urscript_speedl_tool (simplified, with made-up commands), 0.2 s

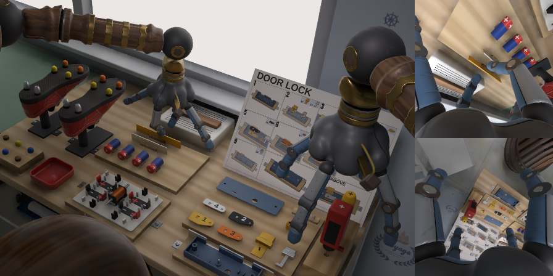R 245 591 605, 0 100 0, -71 0 70, 195, tips 0 -110 179, 109 0 179, 0 109 179, -109 0 179. L -80 838 1142, -10 99 9, -52 2 -85, 27, tips 0 23 179, 145 0 158, 0 -23 179, -146 0 158. Base. Camera 936, 3 61 79, 100 -5 0

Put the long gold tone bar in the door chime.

right: speedl(in_tool([0.000, 0.000, 0.000, 0.00, 0.00, 0.00]), a=5)
right: rq_move(0)
right: set_thumb([0.000, 0.000, 0.000])
right: set_index([0.000, 0.000, 0.000])
right: set_middle([0.000, 0.000, 0.000])
right: set_ring([0.000, 0.000, 0.000])
left: speedl(in_tool([-0.058, -0.087, 0.070, -0.01, -0.03, 0.00]), a=5)
left: rq_move(220)
left: set_thumb([0.000, 0.000, 0.000])
left: set_index([0.000, 0.000, 0.000])
left: set_middle([0.000, 0.000, 0.000])
left: set_ring([0.000, 0.000, 0.000])
set_base([0.000, 0.000, 0.00])
